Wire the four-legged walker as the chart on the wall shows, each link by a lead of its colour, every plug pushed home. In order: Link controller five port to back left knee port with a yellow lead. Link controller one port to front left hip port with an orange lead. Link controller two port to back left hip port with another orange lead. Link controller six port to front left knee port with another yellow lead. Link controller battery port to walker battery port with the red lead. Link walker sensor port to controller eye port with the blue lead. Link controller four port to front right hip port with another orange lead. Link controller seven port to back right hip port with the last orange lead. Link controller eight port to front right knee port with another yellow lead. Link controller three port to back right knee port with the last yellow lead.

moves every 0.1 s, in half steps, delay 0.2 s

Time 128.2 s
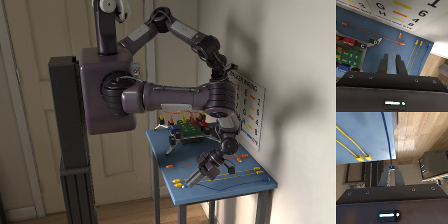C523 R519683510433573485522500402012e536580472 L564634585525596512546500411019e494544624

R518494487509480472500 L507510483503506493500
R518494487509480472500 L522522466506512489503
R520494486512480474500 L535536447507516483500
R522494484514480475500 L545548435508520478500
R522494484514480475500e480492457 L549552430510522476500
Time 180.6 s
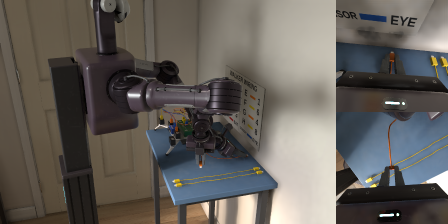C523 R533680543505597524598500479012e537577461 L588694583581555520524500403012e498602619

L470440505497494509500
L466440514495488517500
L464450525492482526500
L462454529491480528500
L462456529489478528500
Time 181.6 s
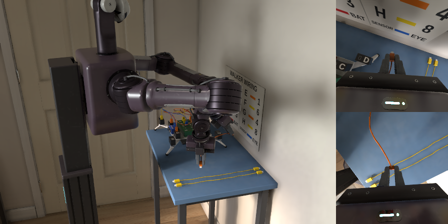C523 R533680543505597524598500479012e537577461 L571668594547584527550500413012e494595633

L460456529482480525500e497438509
L462458527482478525500e493448507
R496494503500498500500 L464460529480476524500e495448505
R501480516504492499500 L466464528481474522500e489448508
R504462534510488498500 L469466530481472518500e489454508
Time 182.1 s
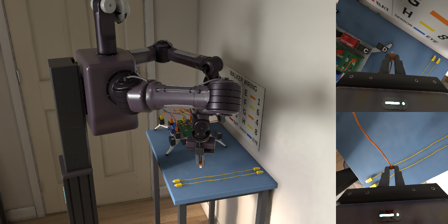C523 R533679543505597524598500480012e537577461 L562656601521596518567500425012e493579636

R505442550516482497500 L473472529482472515500e489468508
R505426564520476497500 L477472529482470513500e489472508
R502426571518476499500 L477476529484468511500e487472508
R500434579516478501500 L479480528486468511500e487472506
R495444588514482500500 L482486525485470509500e485476509
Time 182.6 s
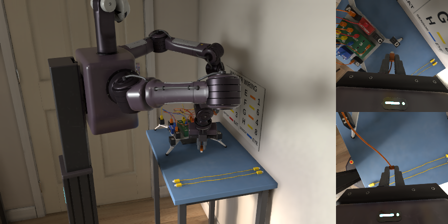C523 R535664557501593538600500498012e537571462 L555649609503600505585500447012e488568640

R490454593510486500500 L484490525483470507500e486480511
R484464596508490501500 L484498525481470507500e482486515
R483472598506492501500 L486506525481470505500e483492517
R481474601506494501500 L486516523479470506500e481504522
R481474599506494499500 L487524521478472504500e481524530
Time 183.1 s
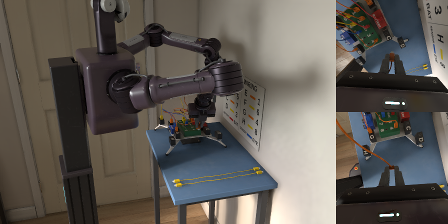C523 R533652583495589546599500511012e541567480 L552647616497599488597500475012e483563644

R483474597506494499500 L489534518476472502500e482540534
R483478597506492501500 L491542516474474501500
R483500590506492501500 L493546516474474501500
R484522580506494501500 L495548515475474498500
R488544561506496501500e494532560 L495550515475474498500
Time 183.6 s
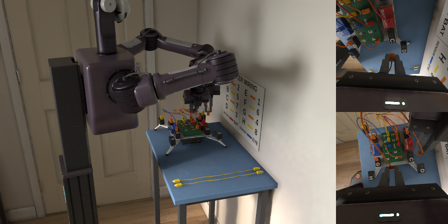C523 R528648611491586550598500518012e542567504 L549658622500593464600500501012e476573654

R491562540506496499500 L494546513475476496500
R492570526504496499500 L494536509481480495500
R495572519504496499500 L495526505487486496500
R496558513 L496512503494492499500
R495540507502498500500
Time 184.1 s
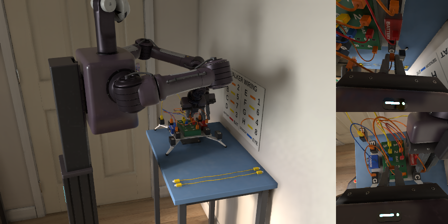C523 R526664624488584552598500522012e541579516 L548669626511584447598500521012e467585662

R498518502 L499498496500500500500
R498504498
hold
hold
hold
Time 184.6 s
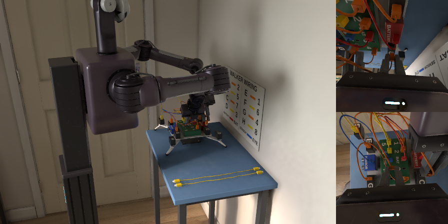C523 R526670625488584553597500523012e540582518 L548670626512584447597500522012e467585662

hold
R499498496 L499498494
R501498494 L499496492
hold
hold
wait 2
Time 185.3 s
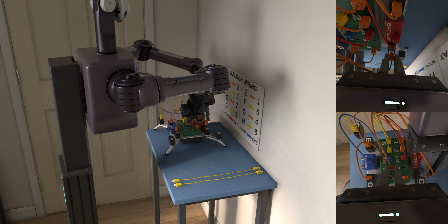C523 R526670624488584553597500523012e540582518 L548670625512584447598500522012e467585662

R497502496 L497502496
R495504497e499500504 L497506496
R493508497e499502506 L497510496
R494510499500502500500e497508509 L496512499e507512495
R496512499e499508506 L496512499
R497514496 L497512496
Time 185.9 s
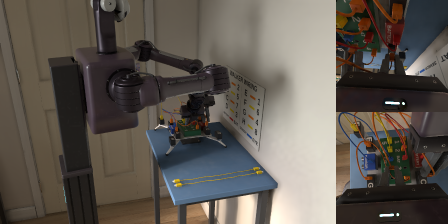C523 R525672625488584553597500522012e540583519 L548672625512584447598500522012e467587662

R500512498 L499512496
R500516498 L499516496
R500518498 L499516496
R500516498 L499516496
R498512498
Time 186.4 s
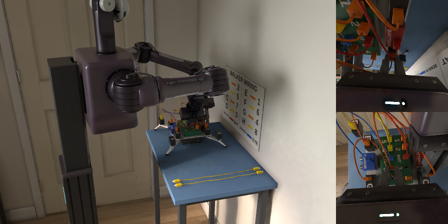C523 R525674624488584554598499522012e540585519 L548674625512584446597500522012e468588661

hold
hold
R498504498 L497504496
R498498498 L497498496
R497496496 L497496496
hold
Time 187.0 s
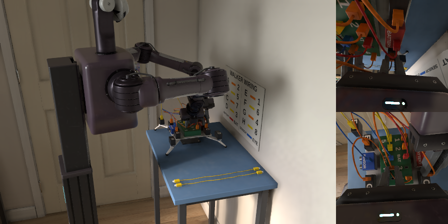C523 R525675625488584554598500522012e540585519 L548674625512583446598500522012e468588661

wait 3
L497494496
hold
hold
R499496496500500500514 L497494496500500500514
R499496496500500500507 L497494496500500498507
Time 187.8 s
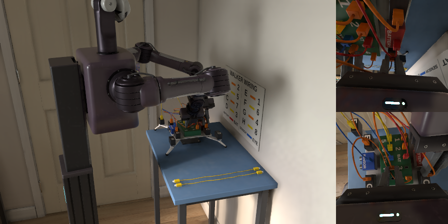C523 R525674625488584553598500522012e540584519 L548674625512584447597500522012e467588662

hold
hold
hold
hold
R501494494 L496494503
R502482487 L495482509
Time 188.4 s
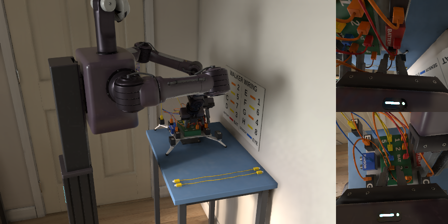C523 R525674624488584553598500522019e540584519 L548673625513584447597499522019e467588662

R504460475 L492462522
R505440460 L490440534
R509424450e509450450 L496420535507504503500
R511416445496500501500e503438451 L510410523517510505500
R512414441490502500500e498440456 L524404512523516504500
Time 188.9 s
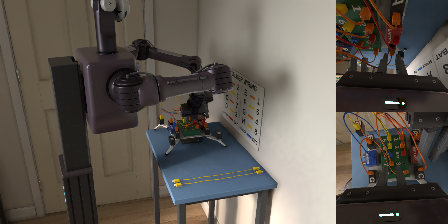C523 R526664618488584553598500522019e542576509 L547664632512584447598500522019e465581663

R509418433485504497500e493442461 L530404507527520505500e566414438
R502440431481512497500e491450469 L531410501529522505500e566410423
R493474428479522498500e492466479 L528420495531524501500e558418417
R487500429479528498500e494480487 L520440488527526501500e549436420
R486512433480530500500 L513458483524530500500
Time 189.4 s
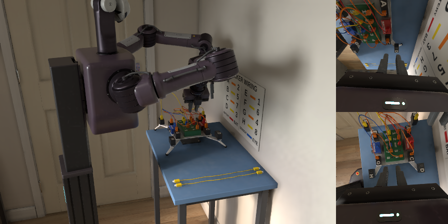C523 R529644601493590543599500515019e541561498 L554638635502594467600500505019e478559648

R487516435480532500500 L510476478522532498500
R487518435480532502500 L505490473518532497500
R487518437480530502500 L501498469516532497500
R487516435480530503500 L500500467515532495500
R485516436482530503500e499496494 L500502465515532493500
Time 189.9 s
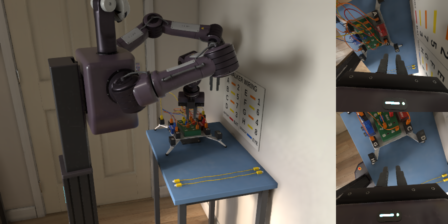C523 R525648582504597526599500485019e540559496 L558630629497599488597500476019e483550635

R485518436483530505500e499498494 L500504465513532494500
R487516435481530507500 L500502465513534494500
R487516435481530507500 L500502465513534492500
R489518435483530509500 L500504467513532492500
R487518437484530511500e502506479 L500502467512532490500
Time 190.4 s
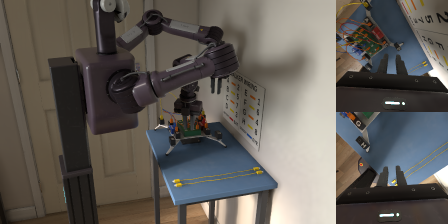C523 R522653565504600508590500457019e540560493 L558631620501600502584500446019e483546631

R487516437484530511500e497490480 L500502465512532490500
R485516440484530511500e497494480 L498502468510532488500
R486520444484530513500e502510479 L499502470510534488500
R485522452482528515500 L499504470510534488500
R489524459483526517500 L501504471506528489500
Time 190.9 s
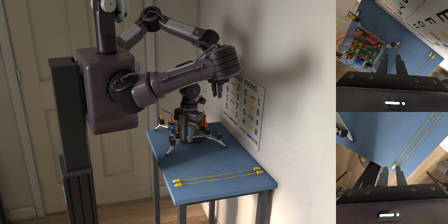C523 R518658547493599492573500432019e540560486 L559632611514598511563500422019e481542630

R488528468483524521500 L500502480505522491500
R487530474484522523503 L498500488503514493500
R486532480482520524500
R485532486482518524500 L498498498
R486534492484518525500
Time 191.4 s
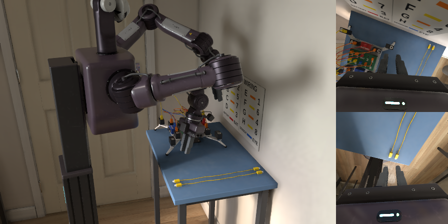C523 R515666538470594481555500417019e543569486 L559633605524596512545500411019e480541631

R487536496486518527500
R487536496487518529500
R487536496487516529500
R487536496487516529500e500540536
R487536496489516528503
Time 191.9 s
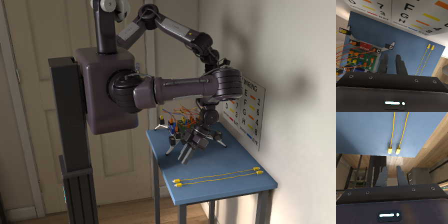C523 R512676536443579475540500408022e545581492 L559633605524596512546500411019e480541631

R487534496491518528500
R487530496492516526500
R491524497493512519500
R494516499496506513500
hold
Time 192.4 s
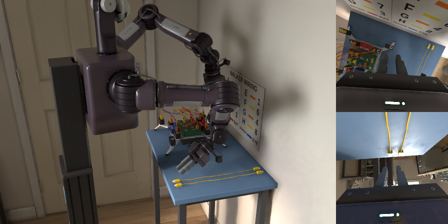C523 R509686535421558479526500403024e544592498 L559633605524596512546500411019e479541631

hold
hold
hold
hold
hold
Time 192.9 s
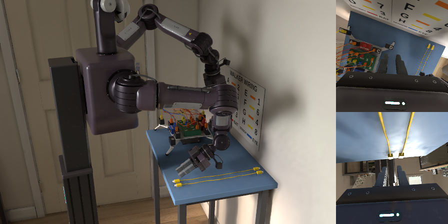C523 R509687535419555480524500403025e544594500 L559633605524596512546500411019e479541631

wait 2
R496498501 L496500503
L497502505
R496500501
hold
L498498498
R498498498500500500494
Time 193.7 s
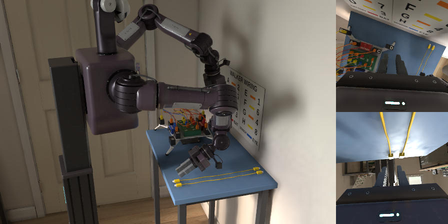C523 R509687535419555480524500403025e544594500 L559634606524596512546500411019e479541631

R496502499
R496508499500502500500
R498512498
R498516500
R496516501
R496516499
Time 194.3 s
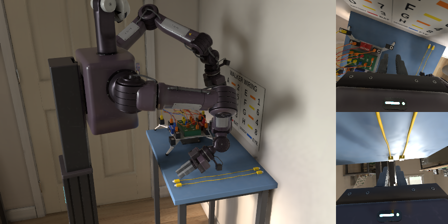C523 R509690535418554481523500403019e544596500 L559634606524596512546500411019e479541631

R498516498
R498516498
R498512500
R498508500
hold
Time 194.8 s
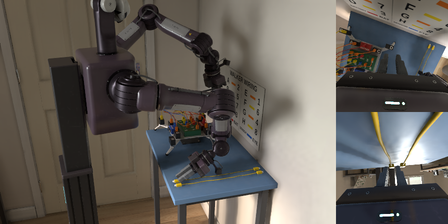C523 R509695535418554481523500403019e543599502 L559634606524596512546500411019e479541631

R496500499500502500500
R496498499500502500481
R498498498
hold
hold
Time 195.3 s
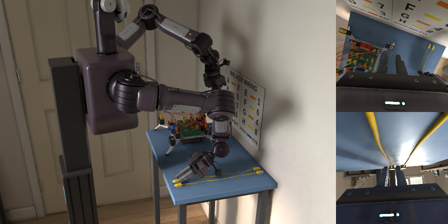C523 R508695535418554481522500403019e543599502 L559634606524596512546500411019e479541631

hold
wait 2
R498486498
R497470496500500498500
R503454493501496494500
R508446490504492487500e508448476
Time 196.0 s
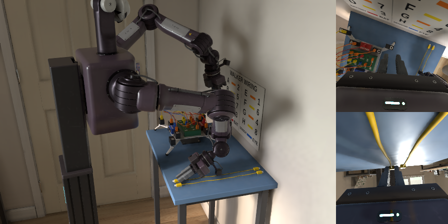C523 R509693535418555481522500402012e543597500 L559634606524596512546500411019e479541631

R514458487506490479500e505446469
R520478484509488472500e502454467
R522490484511486470500
R524492486511484468500
R524492486511484468500
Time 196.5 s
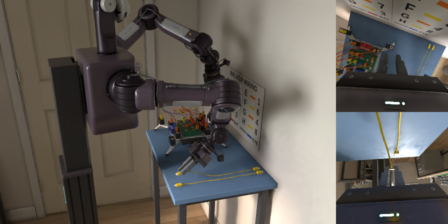C523 R513683532432570478531500405012e545584490 L559634606524596512546500411019e479541631

R522492484513486469500 L498500498
R522494484515484471500 L507510484503504495500
R524494484515484471500 L520522466506508489503
R523494482515484471500 L533536447507512483500
R524494484516482473500 L543544435508514478500
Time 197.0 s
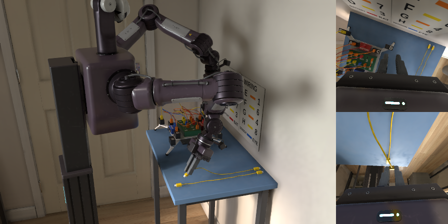C523 R520682528459589480545500411012e543576479 L561635604527595513544500410019e482543629

R522494484516480475500 L549548430510514476500
R522494484516478475500e487500448 L550550428510514476500
R524496484516476477500 L548550429508516474500
R523496482517476479500e477510441 L548550429507516472500e542562460
R522496484517474481500e472516434 L547550433508516474500e540582473
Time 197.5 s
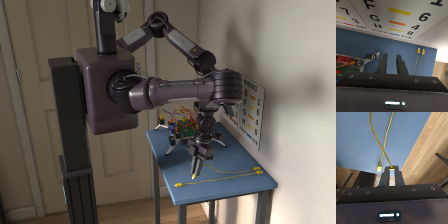C523 R527680523486599490561500421012e539574466 L574649585547587516531500405022e493552616

R522496486517472483500e465526429 L545552435506514475503e536588473
R522498486518472485500e459528426 L542556440506512475500e530596476
R522498484518472485500e448530422 L539560446506510475500e523602480
R521498482518472487500e440528423 L533564456504506477500e515606481
R524498484518472489500e437520430 L526568463502504477500e507604483
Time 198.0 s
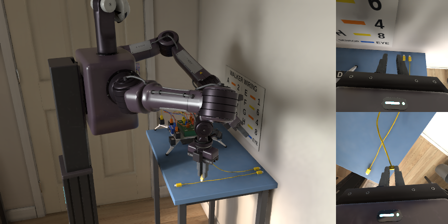C523 R534680518504600506580500440012e527581445 L587664566568572513519500402025e502576608

R518496489517478491500e444512447 L523570470502502479500e500598476
R513496492513484492500 L522568476503500481500e494590467
R506498497507490495500 L517556481503500483500e491576469
L510540488502500487500e490558475
L503520495e493532485
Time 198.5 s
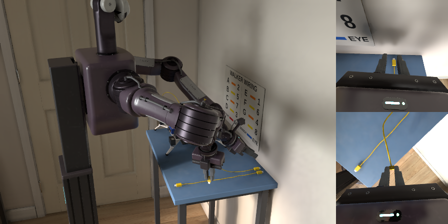C523 R539680514510597522590500457012e514584432 L594683556580558514517500401025e502601601

Le497512494
L498498502
hold
L496500501500500500494
L496502501
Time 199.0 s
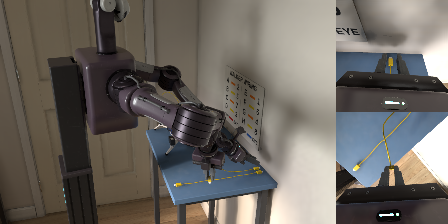C523 R539680514511597522591500458012e514584432 L596687555582555514517500401025e501604600

L498506502e496514499
L498510502500502498500e494520503
L496514503e495520497
L496516503e495518495
L496516501e494520491
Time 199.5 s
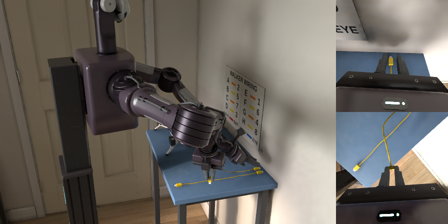C523 R539680514510597522591500458012e514584432 L596689555583554513516500401019e500607601

L496514501e493520493
L496514501e493518495
L496510503e495518495
L498506502e495514495
L498502502e495510497
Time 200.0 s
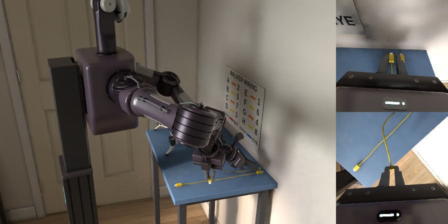C523 R539680514510597522591500458012e514584432 L596694555583554513516500401019e499612600

hold
hold
L496498501500502500481
hold
L496498501500500500500
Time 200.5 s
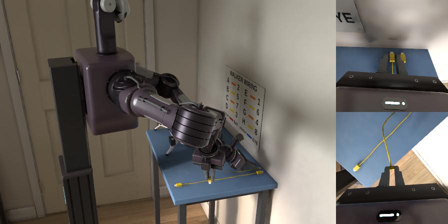C523 R539680514510597522591500458012e514584432 L596695555583554513516500401019e498613601

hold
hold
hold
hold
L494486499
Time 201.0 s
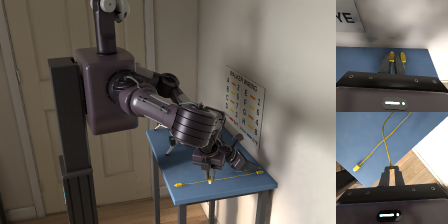C523 R539680514510597522591500458012e514584432 L596695555583554513515500401012e498613601

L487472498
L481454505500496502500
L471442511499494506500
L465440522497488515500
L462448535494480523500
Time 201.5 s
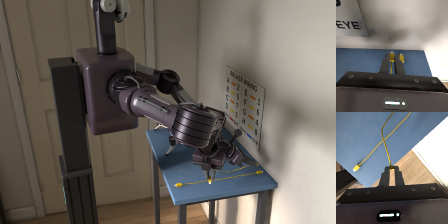C523 R539680514510597522591500458012e514584432 L592686556581556514517500401012e499608608

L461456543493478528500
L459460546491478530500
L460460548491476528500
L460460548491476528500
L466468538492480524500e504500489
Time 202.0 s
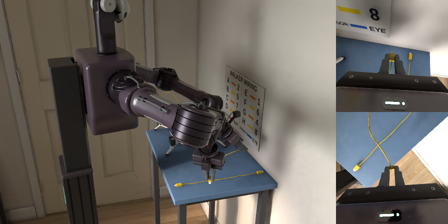C523 R539680514510597522591500458012e514584432 L582673567562575523536499407012e496612616

L473476529493484517500
L477476518492488514500e514462498
L476476523493488516500e526406508
L468468538489482520500e523380516
L460462548486478525500e510390521
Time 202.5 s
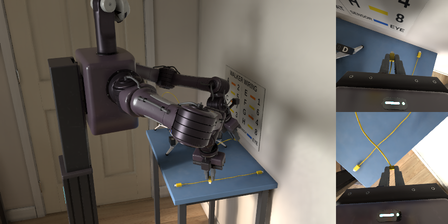C523 R539680514510597522591500458012e514584432 L575666574545586524548499412012e499602616

Re503498506 L456460548484476525500e500406522
R495496505500498500500 L457460546482476524500e492424524
R493482517504492499500 L459464542481476522500e488442524
R489464532508484497500 L456468540481474522500e484450525
R484450549511474496500 L456472536481474520500e481454528
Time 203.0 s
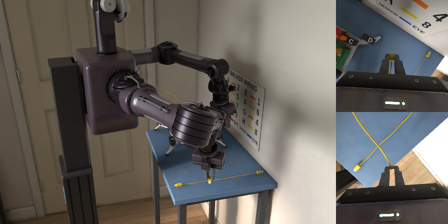C523 R539678516510597524592500460012e514584432 L564656587520596518567500425012e498578624

R481440562513470496500 L455476534480474516500e479464532
R478436569516468497500 L453480533482472513500e476468535
R473438576516468497500 L453482531482470513500e474474535
R468446583514472498500 L454484528482470511500e470472536
R461456588512476500500 L454486528481472509500e464472539
